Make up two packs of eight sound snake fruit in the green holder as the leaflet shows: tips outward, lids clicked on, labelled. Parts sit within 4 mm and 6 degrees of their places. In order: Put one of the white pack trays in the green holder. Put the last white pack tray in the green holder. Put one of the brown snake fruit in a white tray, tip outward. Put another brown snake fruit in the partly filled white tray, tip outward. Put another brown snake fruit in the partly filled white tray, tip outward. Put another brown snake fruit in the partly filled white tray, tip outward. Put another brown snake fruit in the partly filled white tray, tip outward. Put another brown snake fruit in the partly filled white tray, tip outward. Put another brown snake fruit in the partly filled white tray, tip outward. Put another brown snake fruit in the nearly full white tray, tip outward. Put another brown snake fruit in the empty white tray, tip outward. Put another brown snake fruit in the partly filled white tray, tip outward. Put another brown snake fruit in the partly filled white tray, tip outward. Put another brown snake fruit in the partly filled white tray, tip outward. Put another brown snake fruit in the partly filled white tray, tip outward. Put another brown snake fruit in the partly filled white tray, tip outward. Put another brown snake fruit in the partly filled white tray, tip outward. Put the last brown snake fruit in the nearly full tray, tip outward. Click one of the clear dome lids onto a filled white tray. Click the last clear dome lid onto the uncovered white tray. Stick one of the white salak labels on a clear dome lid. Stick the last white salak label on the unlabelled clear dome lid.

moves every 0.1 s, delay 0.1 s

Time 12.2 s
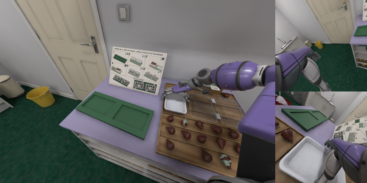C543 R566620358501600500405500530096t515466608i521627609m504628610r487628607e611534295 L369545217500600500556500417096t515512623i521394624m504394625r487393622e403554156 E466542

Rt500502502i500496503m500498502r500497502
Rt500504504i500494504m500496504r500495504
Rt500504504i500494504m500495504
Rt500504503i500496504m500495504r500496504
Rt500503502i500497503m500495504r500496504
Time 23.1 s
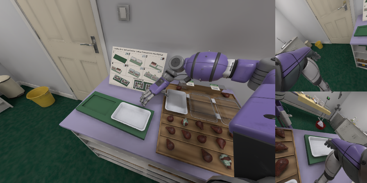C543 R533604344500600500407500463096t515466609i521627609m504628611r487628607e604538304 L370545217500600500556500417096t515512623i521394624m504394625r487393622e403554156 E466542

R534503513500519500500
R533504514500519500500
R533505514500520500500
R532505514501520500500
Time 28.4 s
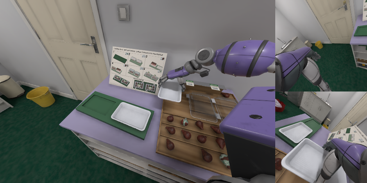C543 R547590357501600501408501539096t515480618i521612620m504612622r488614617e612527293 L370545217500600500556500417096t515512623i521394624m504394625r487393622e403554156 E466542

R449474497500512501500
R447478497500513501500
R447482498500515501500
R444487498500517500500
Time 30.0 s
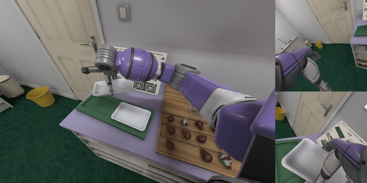C543 R463587354500600500486500599096t515481619i522611621m503611622r487614618e538557327 L370545217500600500556500417096t515512623i521394624m504394625r487393622e403554156 E466542

R468522499500519500500e454504490
R470523499500519500500
R470523499501520500500
R472524498501519500500
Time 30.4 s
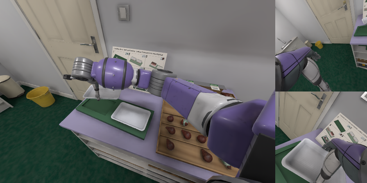C543 R450597354500600500514500599096t515481619i522611621m503611622r487614618e519559321 L370545217500600500556500417096t515512623i521394624m504394625r487393622e403554156 E466542

R474523498500518500500
R480519499500515500500
R486512499501510501500
R493506500501505501500
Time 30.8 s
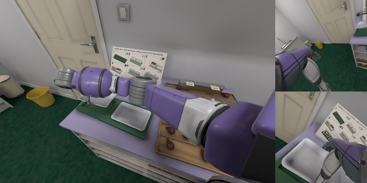C543 R440605353501600500538500593096t515481619i522611621m503611622r487614618e504559313 L370545217500600500556500417096t515512623i521394624m504394625r487393622e404554156 E466542

R498503500
Ri499496502m501497501
hold
R500501500
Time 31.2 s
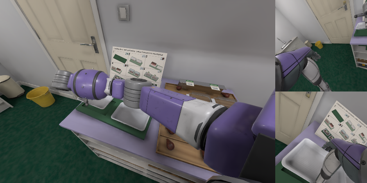C543 R439606353500600500540500591096t515481619i521611621m504611623r487614618e503560312 L370545217500600500556500417096t515512623i521394624m504394625r487393622e403554156 E466542

R500510501t500504501i499494502m500496502
R500519501
R500523501
R499520501
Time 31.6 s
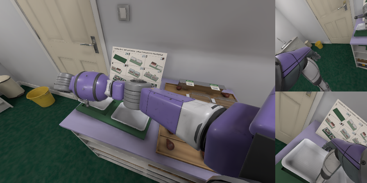C543 R439612353500600500540500592096t516481619i520610622m504610624r487614618e502562311 L370545217500600500556500417096t515512623i521394624m504394625r487393622e403554156 E466542

R500516501
R500512500500500500500
R500510500
R500509500
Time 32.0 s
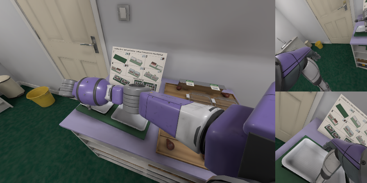C543 R439618354500600500540500592096t516481619i520610622m504610624r487614618e501564309 L370545217500600500556500417096t515512623i521394624m504394625r487393622e403554156 E466542

R500506500
hold
Rt498504501i501494502
hold
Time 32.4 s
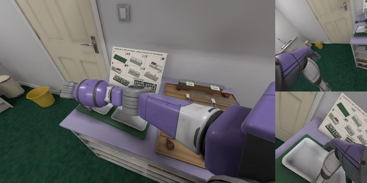C543 R439620354500600501540499592096t515482619i521611621m504609624r487614618e501565309 L370545217500600500556500417096t515512623i521394624m504394625r487393622e403554156 E466542

hold
R501502501499499500500
R500502502499498500500
R500502502
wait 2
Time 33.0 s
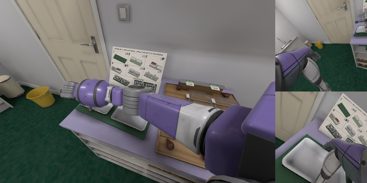C543 R439620354500600501539499592096t515482619i521611621m504609624r487614618e501565309 L370545217500600500556500417096t515512623i521394624m504394625r487393622e403554156 E466542

Rt500502501i500497501m500499500
Rt501500500i500500501m500500501
Rt500499499i500501499m500501499r500501499
Rt500498499i500501499m500502499r500502499
Rt499498499i500501498m500502498r500503498
Rt505497499i500503497m500503498r500504498
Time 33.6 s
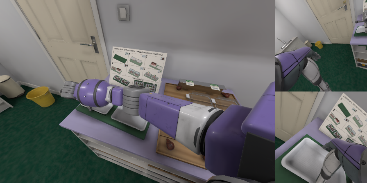C543 R439620354500600501539500592096t515479618i521613621m504611623r487615616e501565309 L370545217500600500556500417096t515512623i521394624m504394625r487393622e403554156 E466542

Rt504491495i500508493m500511492r500509494
Rt501486487i500515485m500515489r501509493
Rt496489489i500513487r500508493
Rt497497495i500507493r500505496
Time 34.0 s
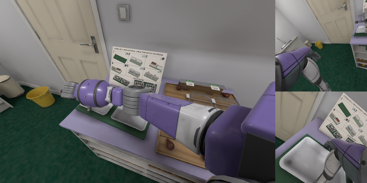C543 R439620354500600500539500592096t517465608i521626609m504625613r488625609e501565309 L370545217500600500556500417096t515512623i521394624m504394625r487393622e403554156 E466542

Rt498501501i500501500m500502498r500503498
Rt500502502
R500496500
R500491500
R500483500
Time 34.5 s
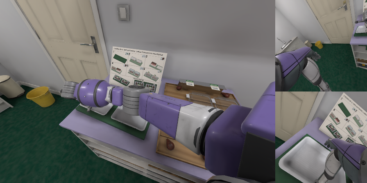C543 R439619354500600500539500592096t515467608i521627609m504627611r488628607e502564310 L370545217500600500556500417096t515512623i521394624m504394625r487393622e403554156 E466542

R500474500e502488508
R500470500e502485509
R500471500
R500480500
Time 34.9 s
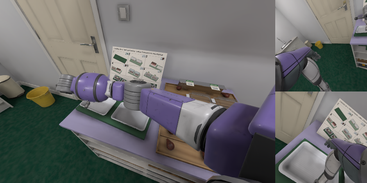C543 R439609354500600500539500592096t515467608i521627609m504627611r488628607e503559313 L370545217500600500556500417096t515512623i521394624m504394625r487393622e403554156 E466542

R500490500
hold
hold
Ri500500501
Rt500502502i499497503m500493503r500498501
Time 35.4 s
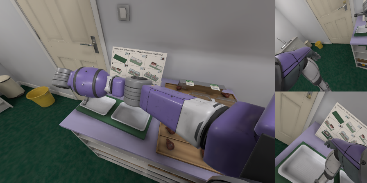C543 R439605354500600500539500592096t515467608i521627609m504627611r488628607e503558313 L370545217500600500556500417096t515512623i521394624m504394625r487393622e403554156 E466542

Rt501507507i497491508m500465505r499476508
Rt501514511i495484512m501430487r500436501
Rt497518512i496482511m502430469r502422473
Rt500514508m502455463r503442455
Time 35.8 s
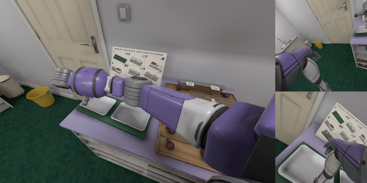C543 R439605354500600500539500592092t515480619i516613620m504560601r487565608e503558313 L370545217500600500556500417096t515512623i521394624m504394625r487393622e403554156 E466542

Rt501508504i499492503r503475462
Rt501503501m501496491
Rm501499494r500499494
R500499500r500499495 L500499500
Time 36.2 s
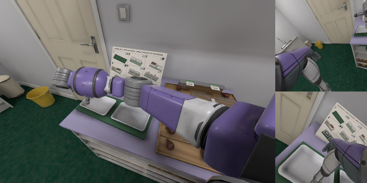C543 R439605354500600500539500592071t515487623i515602625m506544577r490541570e503558313 L370545217500600500556500417096t515512623i521394624m504394625r487393622e403554156 E466542

R499493500m500499497e498502494 L500494500e499497502
R499483501501500500500e496500488 L500485499e499491504
R500476501e495494484 L501478499501500501500e498483504
R501472501501500500500e495489484 L501473499e498478503
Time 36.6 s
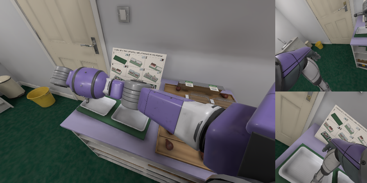C543 R438603356500600501539499592070t515488623i515602625m506543574r490540566e501562310 L369544218499600501556501417096t515512623i521394624m504394625r487393622e402555158 E466542

R500474500e494486483 L500474500e499477502
R500478499e494483483 L500477500e500477501
R500483499e493482481 L500482500e501480501
R501491499e493482480 L499489501499500499500e503485501
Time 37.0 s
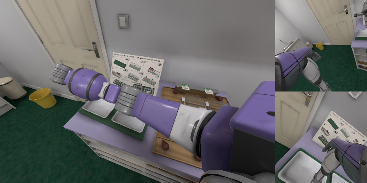C543 R436602359500600501538499592070t515488623i515602625m506543574r490540566e496565306 L367544221499600501556502417096t515512623i521394624m504394625r487393622e400556162 E466542

R501502499499500499500e494492484 L499498501
R500504499
hold
R499496501 L500497500
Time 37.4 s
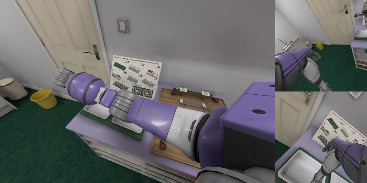C543 R435607359501600500538500592070t515488623i515602625m506543574r490540566e493567303 L366548223500600500556500417096t515512623i521394624m504394625r487393622e400558164 E466542

hold
hold
hold
B501502498
B503507494
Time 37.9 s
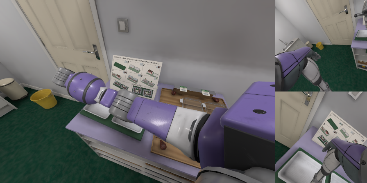C543 R435607360500600500538500592070t515488623i515602625m506543574r490540566e493567303 L366547223500600500556500417096t515512623i521394624m504394625r487393622e399558164 E466542

B506514488
B510520482
B513526476
B514530473
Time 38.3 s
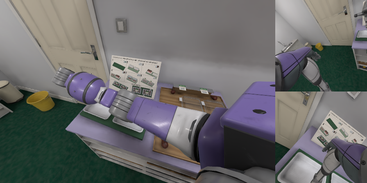C543 R435607360500600500538500592070t515488623i515602625m506543574r490540566e493567304 L366547223500600500556501417096t515512623i521394624m504394625r487393622e399558164 E466542

B516533470
B517534469
B517535467
B516534469
